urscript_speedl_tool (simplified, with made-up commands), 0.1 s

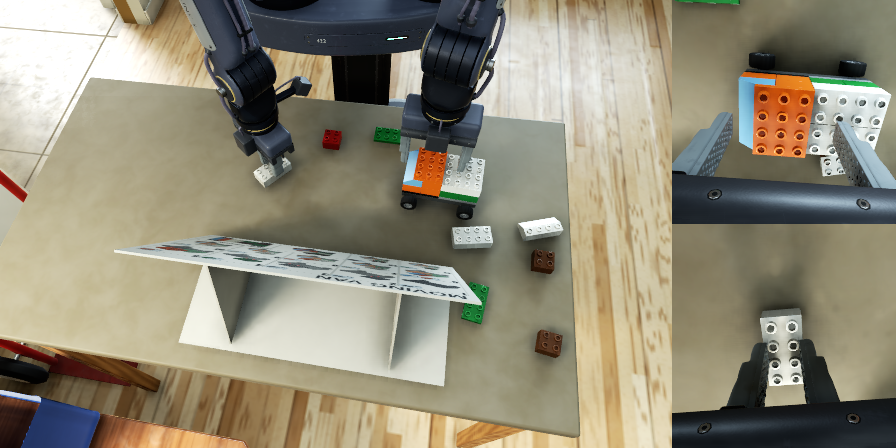R -157 739 518, 0 100 0, 65 0 -76, 25. L 124 672 471, 0 100 0, 97 0 -24, 82. Base. Camera 773, -5 88 47, 100 5 0

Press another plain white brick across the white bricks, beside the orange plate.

right: speedl(in_tool([0.080, 0.089, -0.096, 0.00, 0.00, -0.17]), a=5)
right: rq_move(223)
left: speedl(in_tool([0.080, 0.087, -0.031, -0.08, -0.03, 0.65]), a=5)
left: rq_move(66)
set_base([0.000, 0.000, 0.00])
